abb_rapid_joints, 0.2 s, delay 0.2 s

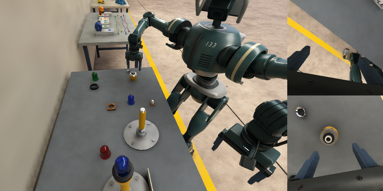R joints 76 98 -87 136 -97 81 2, 270 -368 122, -1 0 -100, -61 79 0, 76. L joints -26 116 23 100 112 -81 19, 415 424 245, 0 0 -100, 0 -100 0, 110. Torso joints 358. Base. Camera 770 424 684, -45 -60 -66, -82 57 4
T_ROB_R: MoveAbsJ [75.7,97.6,-86.9,136.2,-96.6,81.3,1.6], vmax, fine, tool0;
T_ROB_R: g_MoveTo 76.3;
T_ROB_L: MoveAbsJ [-25.9,115.7,22.8,100.3,111.9,-80.9,19.3], vmax, fine, tool0;
T_ROB_L: g_MoveTo 110.0;
Set_torso [358.3];
Set_base [0.0,0.0,0.0];

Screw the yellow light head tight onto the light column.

T_ROB_R: MoveAbsJ [76.2,100.9,-92.3,136.0,-99.7,77.9,-3.6], vmax, fine, tool0;
T_ROB_L: MoveAbsJ [-25.8,115.8,22.8,100.3,112.0,-81.0,19.3], vmax, fine, tool0;
Set_torso [357.3];
Set_base [-0.1,-0.2,0.0];
